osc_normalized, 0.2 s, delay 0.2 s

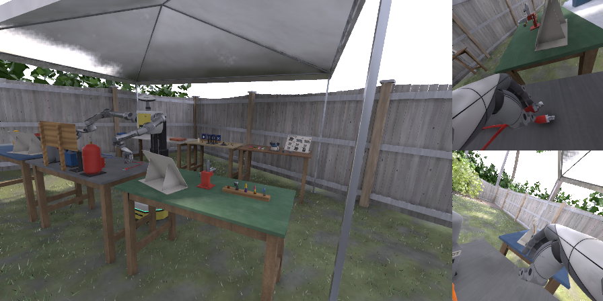R 545 -683 232, 35 -33 -88, 27 -86 43, 28, tips 15 29 134, 25 73 135, 7 73 135, -11 44 71. L 584 241 80, 18 -1 -98, 41 -91 8, 12, tips 16 -38 134, 25 -65 136, 7 -66 135, -11 -45 63. Base. Camera 1855 1884 586, -90 -40 -19, -41 91 4

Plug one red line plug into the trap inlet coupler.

[0.000, 0.000, 0.000, 0.000, 0.000, 0.000, 0.46, 0.000, 0.000, 0.000, 0.000, 0.000, 0.000, 0.000, 0.000, 0.000, 0.000, 0.000, 0.000, 0.049, -0.276, 0.070, -0.046, -0.130, -0.088, 1.00, 0.000, 0.000, 0.000, 0.000, 0.000, 0.000, 0.000, 0.000, 0.000, 0.000, -0.005, -0.006, 0.000, 0.000, 0.000]
